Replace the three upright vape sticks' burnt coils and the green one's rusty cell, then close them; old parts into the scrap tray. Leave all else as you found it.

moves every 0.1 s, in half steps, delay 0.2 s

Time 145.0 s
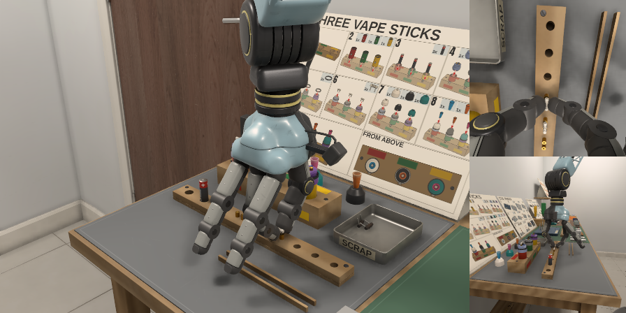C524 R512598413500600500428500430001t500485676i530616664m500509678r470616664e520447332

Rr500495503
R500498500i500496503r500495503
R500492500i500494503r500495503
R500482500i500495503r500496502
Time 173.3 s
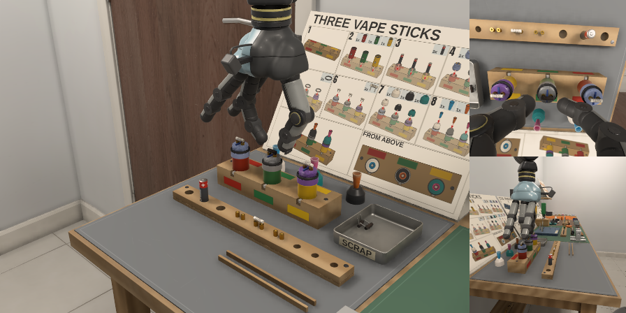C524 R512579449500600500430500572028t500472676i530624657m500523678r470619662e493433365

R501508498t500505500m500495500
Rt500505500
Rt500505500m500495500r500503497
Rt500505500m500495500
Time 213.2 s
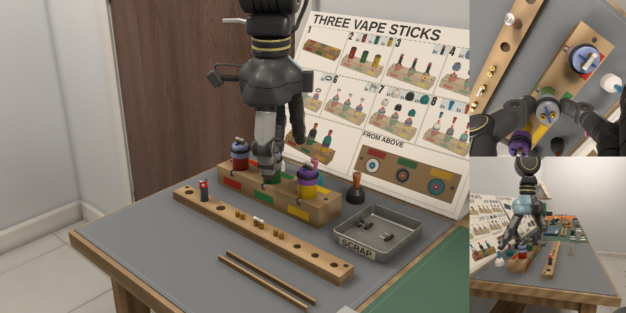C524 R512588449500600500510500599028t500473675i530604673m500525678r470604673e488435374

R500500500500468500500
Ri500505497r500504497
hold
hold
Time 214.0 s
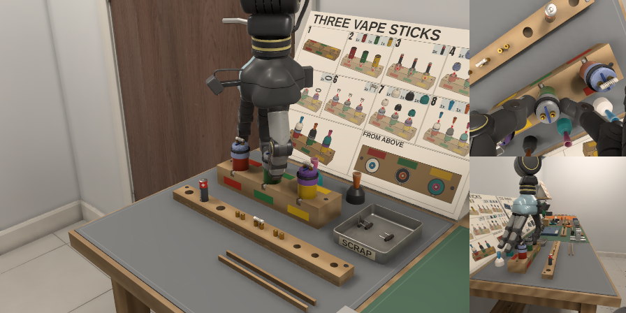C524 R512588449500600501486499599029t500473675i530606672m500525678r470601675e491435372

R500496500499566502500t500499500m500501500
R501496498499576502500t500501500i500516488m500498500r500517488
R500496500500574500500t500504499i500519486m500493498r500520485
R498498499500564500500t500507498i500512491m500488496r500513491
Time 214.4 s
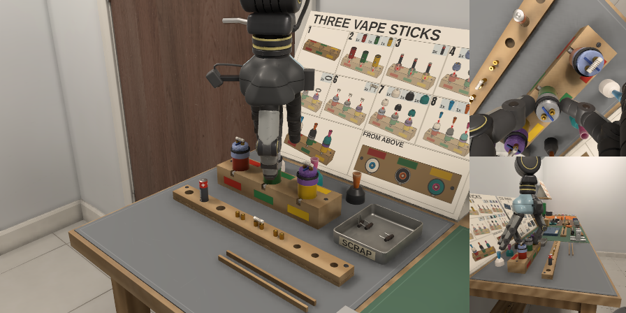C524 R512588449499600500532500595032t500471676i530607671m500527678r470606671e485434375

R500498500500544500500t500508498i500501499m500487496r500500499
R500496500500524500500i500494504r500493505
R501496498500504500500i500494504r500492506
R500498500500484500500i500497502r500492505
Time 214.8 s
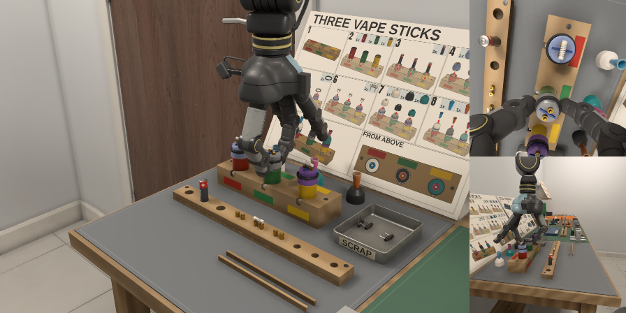C524 R512587449500600500563500577029t500473675i530612667m500525678r470615665e481433378

R500498500500458500500r500492505
R501498498501436498500i500502498r500492505
R501498498501424498500r500492505
R500498500500422500500
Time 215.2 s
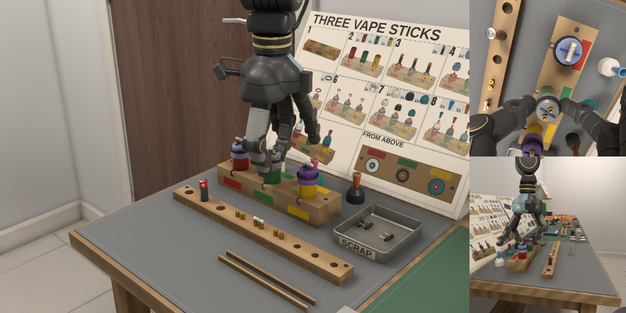C524 R512587449500600501539500592029t500473675i530605672m500525678r470606671e484433376

R500498500500430500500
R500498500500444500500e531508482
R500496500500468500500
R502496501500490500500
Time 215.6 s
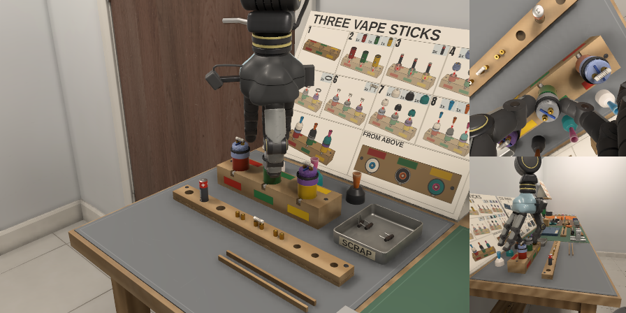C524 R512587449500600500487500599029t500473675i530602674m500525678r470600675e490435372

hold
hold
R501500498
hold
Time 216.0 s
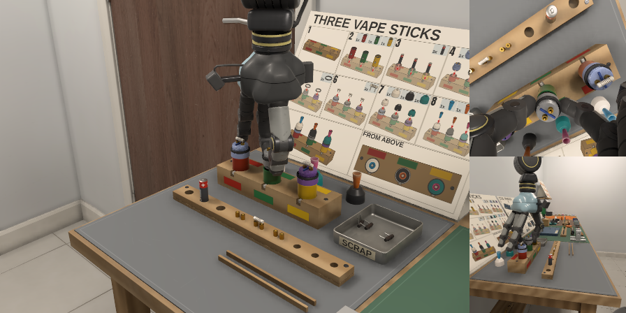C524 R512587449500600500483500598029t500473675i530602674m500525678r470600675e491435371

hold
hold
R500486500
R496470499500498500500
R481452488500492500500
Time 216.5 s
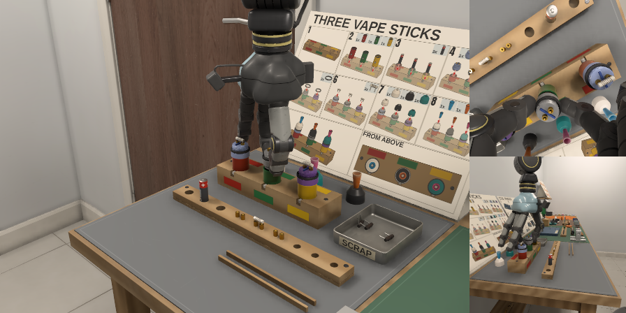C524 R512586449500600500483500599029t500473675i530602674m500525678r470600675e491434371

R462448477500482500500
R438466465500472500500
R419490454498464499500
R411502448497460501500
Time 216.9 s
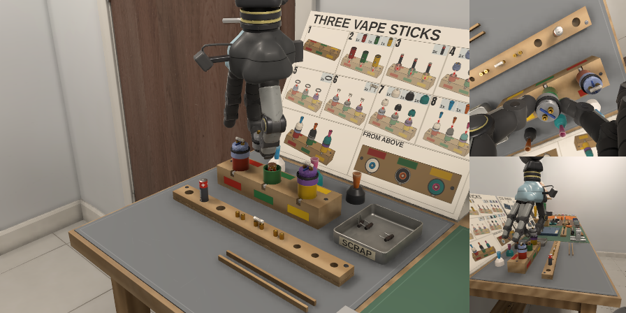C524 R504576444500600501470499595029t500473675i530602674m500525678r470600675e485426364

R411504448499458502500
R412512449499460502500
R417526453499462502500
R436554465500472500500
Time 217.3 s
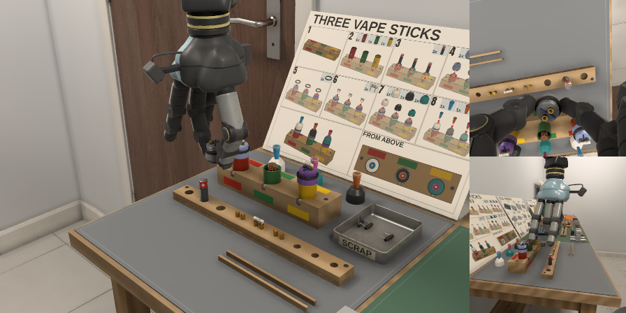C524 R485578433500600500442500582029t500473675i530602674m500525678r470600675e478420359

R459578478500482500500
R480588490499492502500
R495580496
R501556498
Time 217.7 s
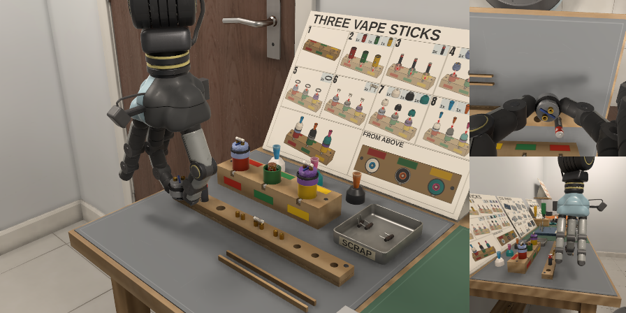C524 R475593428500600500431500572029t500473675i530602674m500525678r470600675e478425368

R501532498
R501514498
hold
hold
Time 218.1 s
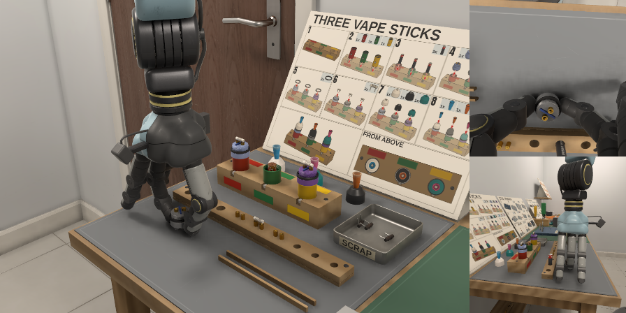C524 R475602427500600500431500572029t500473675i530602674m500525678r470600675e480430375

hold
R500500500t500504499i500503498m500494498
R500500500500498500500t500501500i500501500m500499500
R500500500t500499500m500501500
R500500500500500500500t500499500i500501499
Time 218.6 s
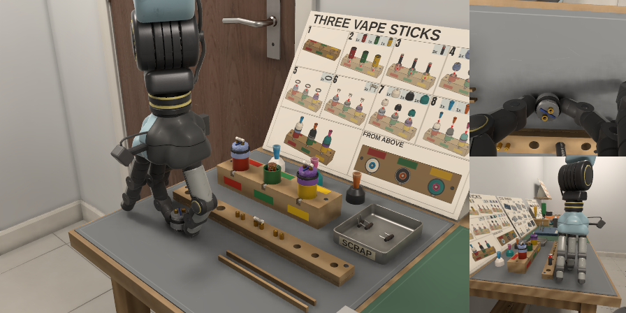C524 R475602427500600500430500572030t500473676i530601675m500525678r470600675e480430375

R500500500t500499500m500501500
Rt500498500m500501500r500502499
Rt500494500i500503498m500505500r500506497
R500498500t500492500i500514491m500507500r500514491
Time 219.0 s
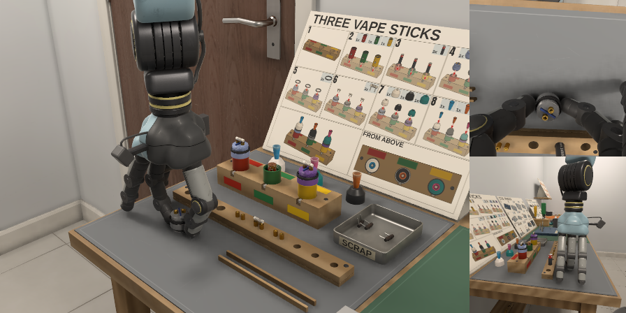C524 R475602427500600500430500572033t500471676i530602674m500527678r470600675e480430375

R500490500t500494500i500515490r500517488
R500478500i500516488r500515489
R500464500i500511491r500512491
R500456500i500505496r500507494
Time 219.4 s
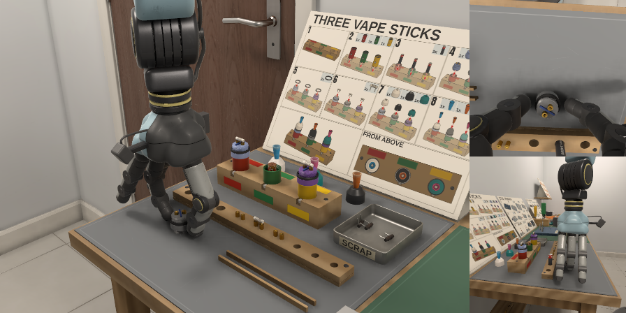C524 R475600427500600500430500572046t500464676i530617664m500534678r470617664e480429373

R501460498i500505496r500504497e499480463
R501468498i500503497r500502498e500486472
R500484500i500503497e501494485
Ri500503497
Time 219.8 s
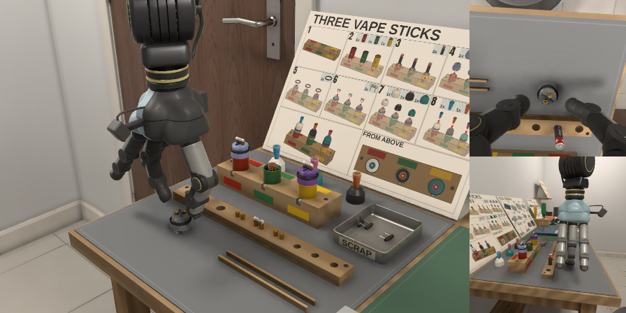C524 R475591427500600500430500572047t500464676i530622659m500534678r470623659e479424366

Ri500504496
hold
R500498500
Rt500492503i500505496m500508502
Rt500473506m500526505
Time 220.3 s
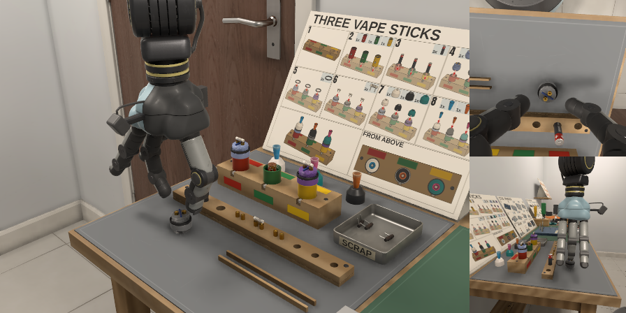C524 R475591427500600500430500572047t500464676i530621660m500534678r470625657e479424366

Rt500456503i500503497m500544502
Rt500452497m500546497
Rt500467495m500532495
Rt500482495
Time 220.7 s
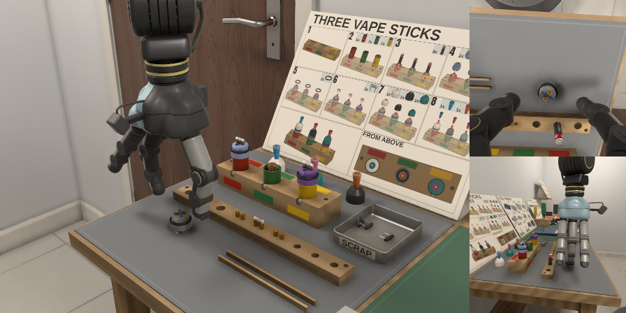C524 R475591427500600500430500572110t500434682i530625656m500567683r470625657e479424366

Rt500491497
hold
R500498500t500499499m500499500
R502488501t500505500m500495500
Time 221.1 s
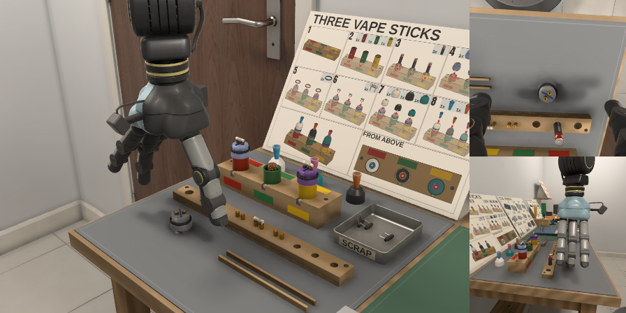C524 R475591427500600500430500572152t500409676i530625656m500590678r470625657e479424366

R504474501500498500500t500508500m500492500
R511462504500486500500t500510499m500490499
R522456511500474500500t500510499m500490499
R535460520500460500500t500509499m500490499
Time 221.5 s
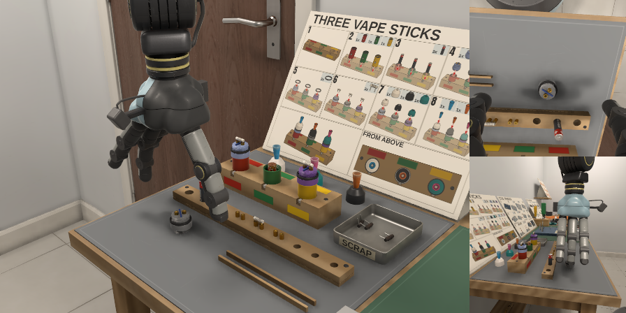C524 R476587428500600500429500570146t500414676i530625656m500583679r470625657e478422361

R544468525500448500500t500508500m500490500
R551482530501440503500t500507500m500490500
R554490532501436503500t500506500m500489500
R554496532500436500500t500507500m500489500
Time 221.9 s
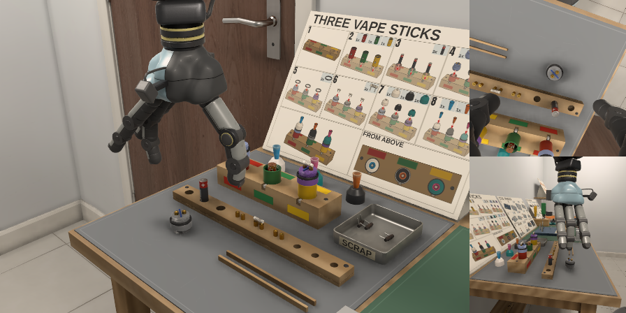C524 R483579432500600500409500542122t500425676i530625656m500570678r470625657e487424355

R551500530500438500500t500508500m500489500
R549502530500440500500t500508500m500489500
R549500528502444501500t500508500m500488500
R546500526502448501500t500509500m500488496
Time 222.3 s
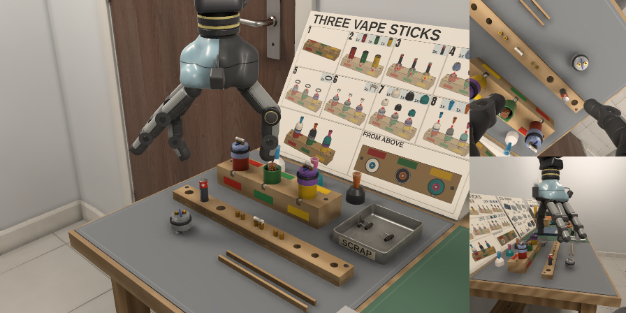C524 R495578439498600499400498495101t500433676i530625656m500557678r470625657e500433353

R543502523500450500500t500509500m500488490
R536506523500454500500t500509500m500489486
R533508519500460500500t500509500m500490487
R531508519500464500500t500509498m500491491
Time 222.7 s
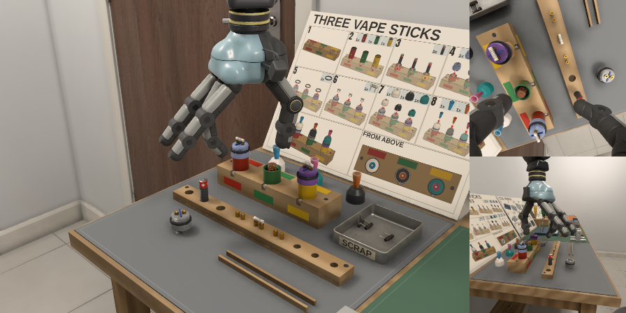C524 R505578444497600499410497456076t500442676i530625656m500541671r470625657e510442352

R528510517500468500500t500510493m500490496
R517512511501478498500t500511489m500491499e520526503
R507512505501490498500t500511485m500495500
R504512501500496500500t500510488m500495500
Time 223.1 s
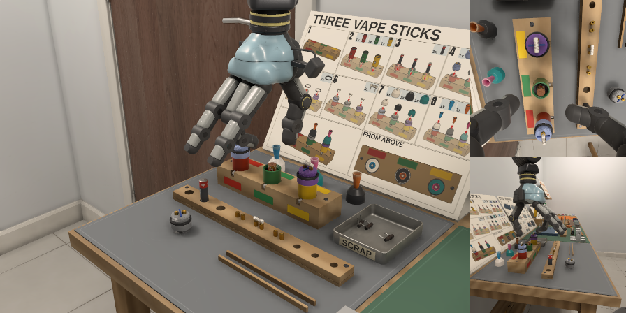C524 R511580448497600497425496434052t500454672i530625656m500529660r470625657e516449353

R504512501500498500500t500509492m500495500
R502510501t500508497
R500508500500498500500t500506500
R500508500t500505501
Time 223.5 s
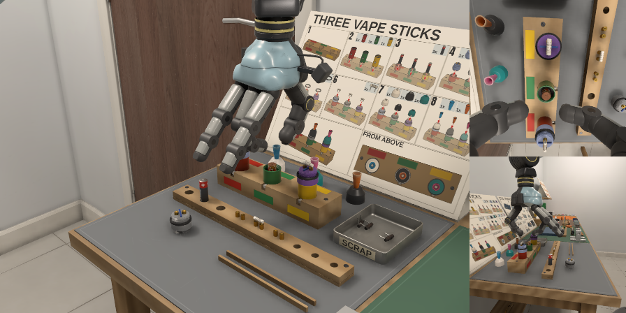C524 R512583449497600497428496431032t500467658i530625656m500522660r470625657e517451353

R500506500t500506501
Rt500505500
Rt500505500
R500500500t500501499i500498502m500497499r500499501
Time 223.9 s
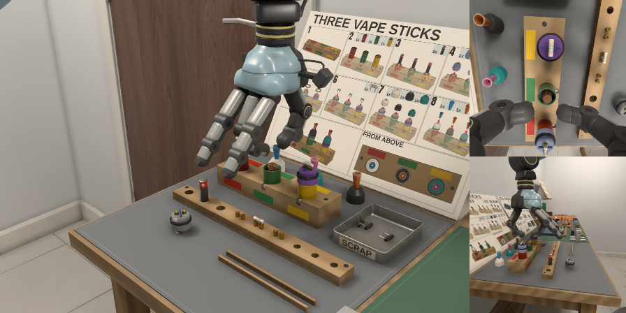C524 R512584449497600497428496430024t500473658i530625656m500521660r470625657e517452354

Rt500501500i500500501m500500499r500500499
R500502500t500501500m500501500r500500499
R499514497r500501499
R497526497m500501501
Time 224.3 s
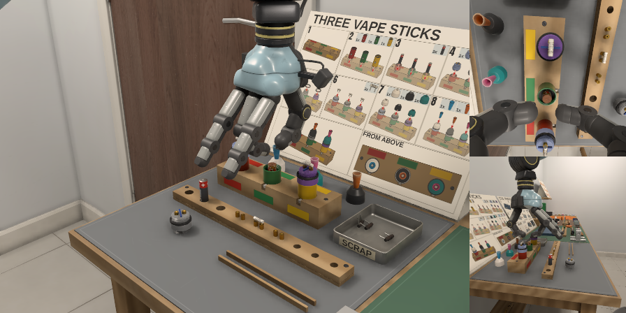C524 R512584449497600497428496430020t500476658i530625657m500519659r470624657e517452354

R497530497i500501499
R501524498t500502499m500499500
R501512498t500505500m500495500
R500504500
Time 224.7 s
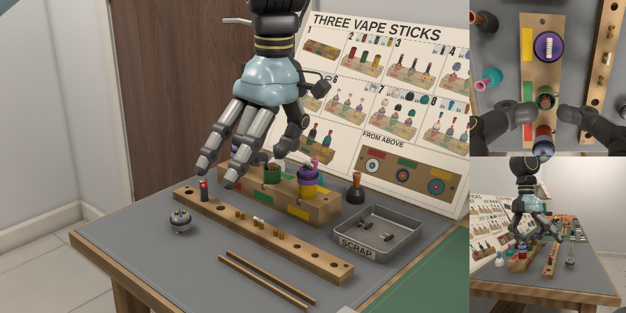C524 R511590448497600497428496430021t500477658i530623658m500521660r470625656e519454356

Rt500504500m500495500
Rt500504500m500495500
Rt500504500m500495500
Rm500495500
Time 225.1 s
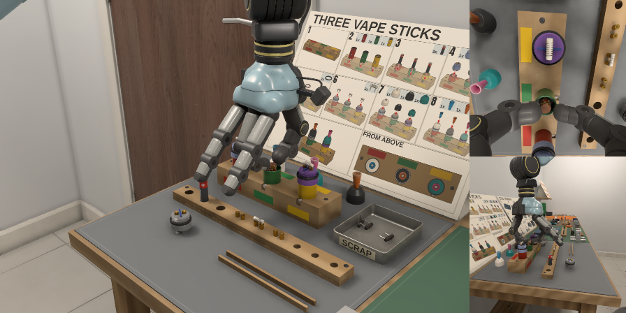C524 R512591448497600497428496430011t500481658i530623658m500516660r470625656e519454356

Rt500500499m500499499
Rt500501498i500500499m500497498r500498502
Rt500502498i500496503m500495497r500493506
Ri500493506r500493506
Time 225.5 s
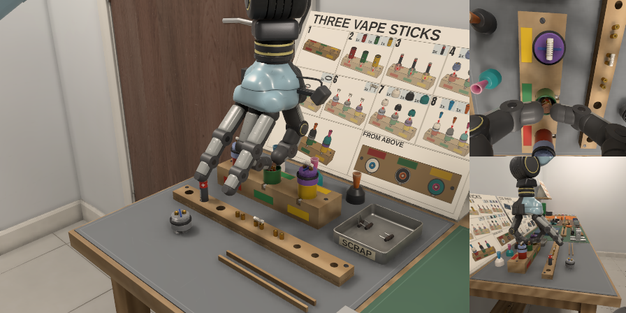C524 R512591448497600497428496430007t500483658i530623659m500513660r470625657e519454356

Rt500503499i500494504r500492506
Ri500496503r500492506
Rr500492506
R500490500i500494504r500492505
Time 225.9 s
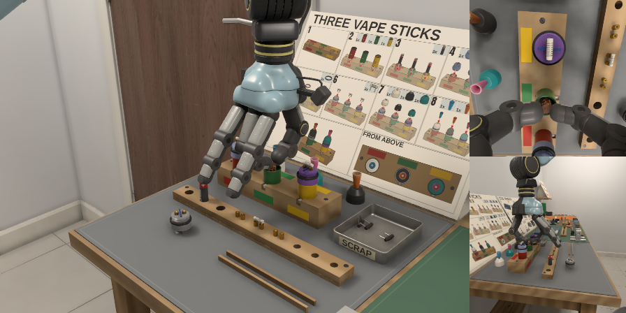C524 R512591448497600497428496430007t500483658i530613666m500512660r470615664e519454356

R500476500501500498500i500496503r500492505
R501454498t500503498i500497502r500492505
R501436498i500498501r500492504
R503420497i500500499r500494503
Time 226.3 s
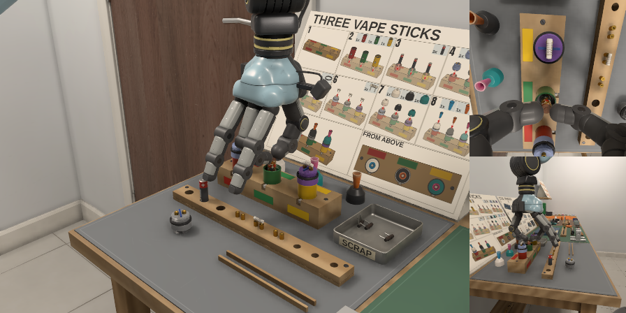C524 R512585448498600498428497431007t500483658i530609669m500512660r470606671e517451354

R510412491496500499500i500499500
R529432468490500494500i500496502
R550464449484500492500i500494504e490480481
R561500436480500490500e500496489
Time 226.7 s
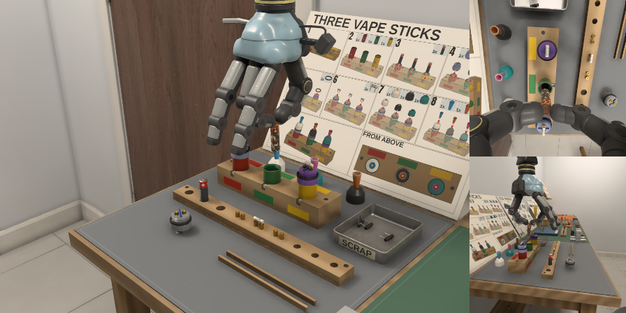C524 R514569445501600495428497430007t500483658i530607670m500513660r470600673e511442348

R565522431477500487500e502502501
R563528432478498485500
R565530433478498485500i500500499
R565532431477500487500
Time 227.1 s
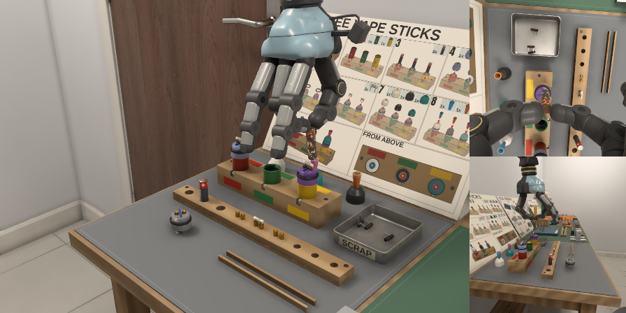C524 R528571430509598480428493431007t500483658i530602673m500512660r470600673e512441347

R562536434479500488500
R552548443481500488500i500498501
R541560456485500490500e522534521
R524560477492500493500e521534519
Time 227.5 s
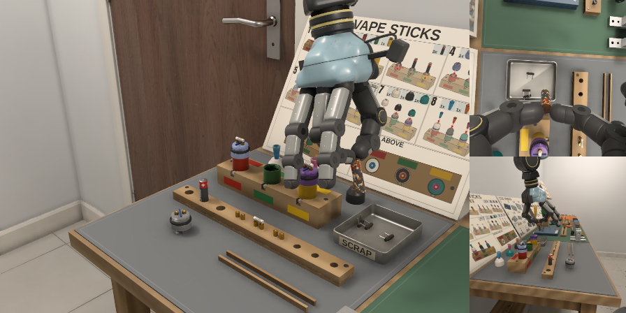C524 R541578416517593466427489432007t500483658i530602673m500513660r470600673e514444349

R508548490e515526517
R500526496499500497500e506514511
hold
hold
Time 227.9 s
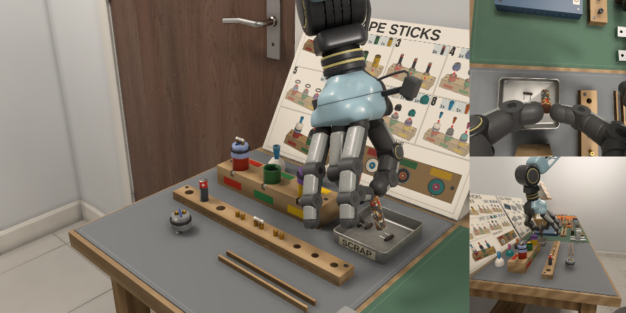C524 R545588413520591463427488433007t500483658i530600674m500513660r470600674e517450352

hold
R499514502496500499500
R499528502493500495500
R501532503491498495500
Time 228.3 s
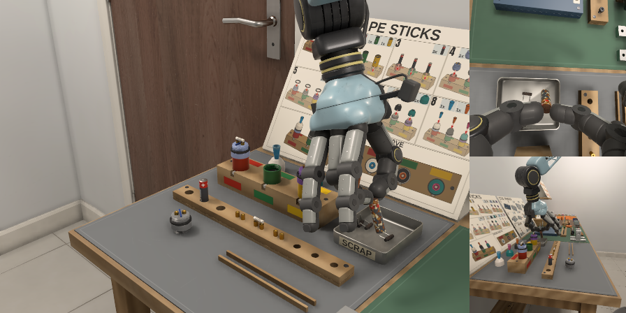C524 R545589412520590462427488433007t500483658i530600674m500513660r470600674e517451353

R500526500493498495500
R498518499496500499500
R497510503502500501500
R493508508507500505500
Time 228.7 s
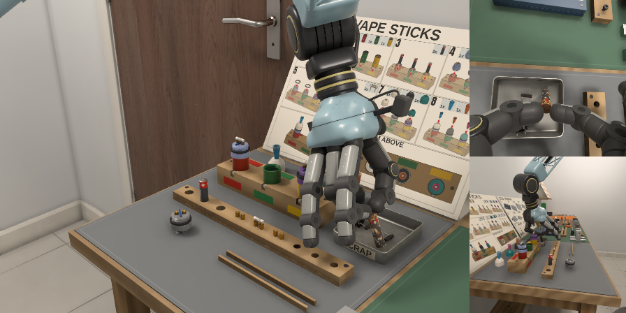C524 R545595413523588458427487433007t500483658i530600674m500513660r470600674e518455359

R490510509509502510500
R489512511510502513500
R490514509513502511500
R491512507513500511500
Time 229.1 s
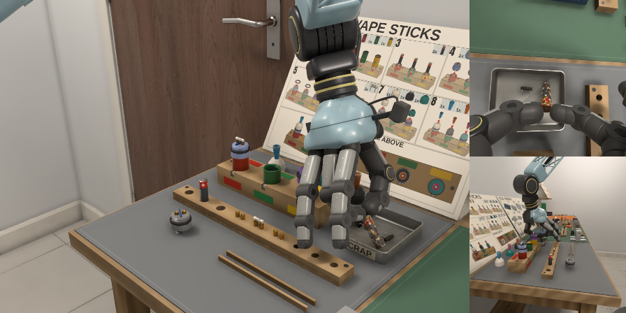C524 R543597415517591463427486433007t500483658i530600674m500512660r470600674e520456356

R493510506511500511500
R496508505508500507500
R499504504505500504500
hold
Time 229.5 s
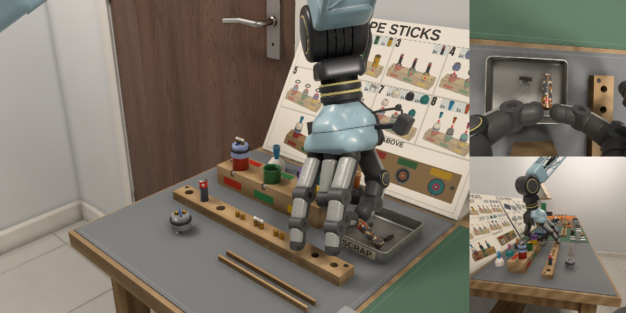C524 R541600417511595470428486432007t500483658i530600674m500512660r470600674e522458352

hold
R500502500502500501500t500502499m500496498
Rt500501500m500499500
Rt500499500m500501500
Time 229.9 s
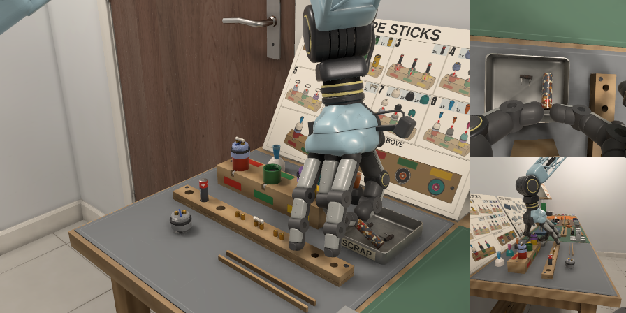C524 R541600417510595471428487432007t500483658i530600674m500512660r470600674e523458351

hold
Rt500498500m500502500
Rt500496500i500510494m500505500r500510494
Rt500494500i500516490m500508500r500515491
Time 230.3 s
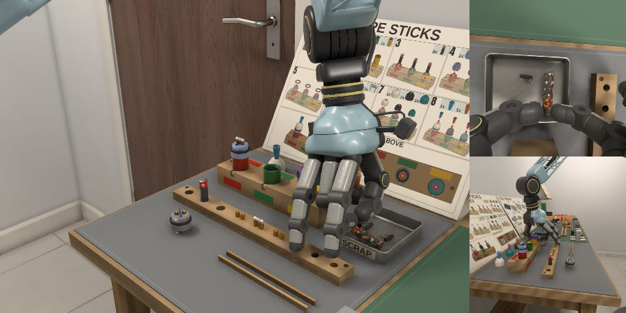C524 R541600417510595471428487432008t500482658i530600674m500513660r470600674e523458351

R500498500t500496500i500519488r500516490
R500484500i500515489m500504500r500512491e501496492
R498464499i500509493r500510492
R498440499500502500500i500504496r500508494
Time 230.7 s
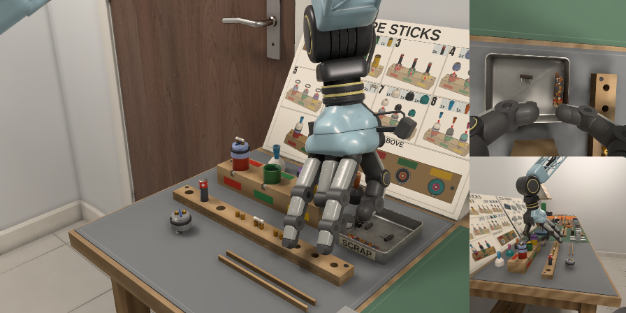C524 R541599417510595471428487432020t500477658i530620661m500521660r470616663e523457350

R490422505501502503500i500503497r500505497
R466424517505504504500i500505496r500502499
R441440526507506503500i500503497
R421466534509506504500e477474498
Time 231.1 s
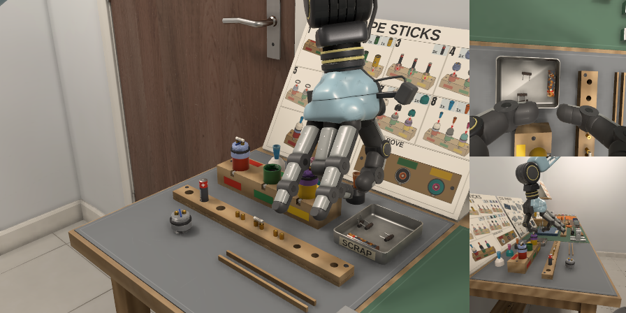C524 R537584418508596473427487433021t500477658i530620662m500521660r470625657e518448346

R411488541512508507500i500505496r500501499
R409500540512508507500i500503497
R407500541512508507500
R406500543513508505500i500505496
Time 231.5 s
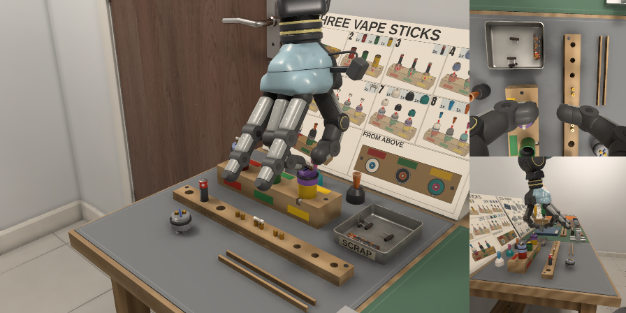C524 R519580427504598481424491436021t500477658i530621661m500521660r470623658e513443347

R407500541513508505500i500505496
R407502541514508508500
R409502540514508508500i500503497
R415514536513508505500i500502498e490500526
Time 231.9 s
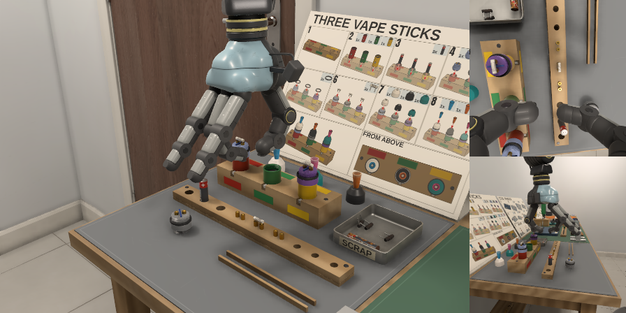C524 R498580436500600490420494440021t500477658i530623659m500521660r470623658e508440352

R428528532511506504500
R454540519507502503500
R482540508
R496524500
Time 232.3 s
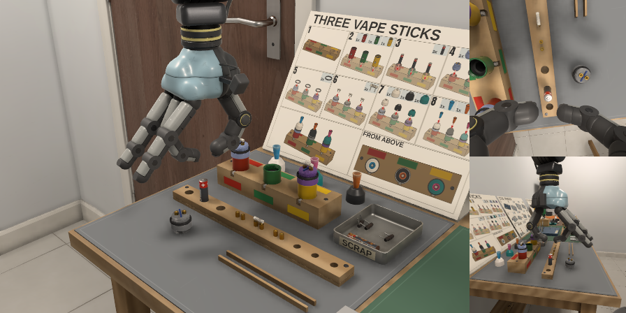C524 R483586443498600497418497444021t500477658i530625657m500521660r470623658e506442359

R500508500
hold
hold
R503512499
